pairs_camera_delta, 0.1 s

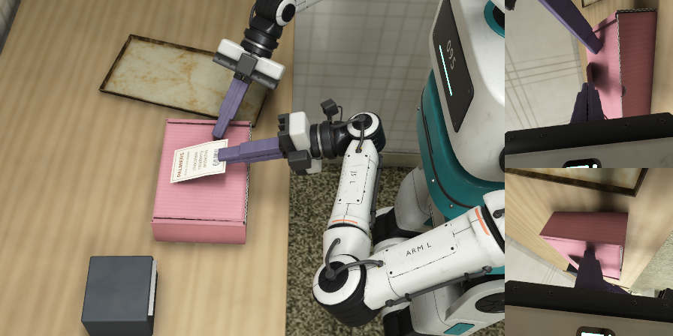R -64 -73 1265, -42 89 20, 90 44 -6, 0. L -49 -22 1194, -95 14 29, 32 54 78, 0. Base. Camera 1094, 0 -56 -83

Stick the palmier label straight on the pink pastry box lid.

R: position x=+0 y=+2 z=+4 rotation rx=+0.5 ry=+0.4 rz=-0.2 | L: position x=+4 y=+7 z=+11 rotation rx=-0.5 ry=+3.7 rz=-2.5 grip=-1 | base forward=+0 left=+0 turn_left=+0.0
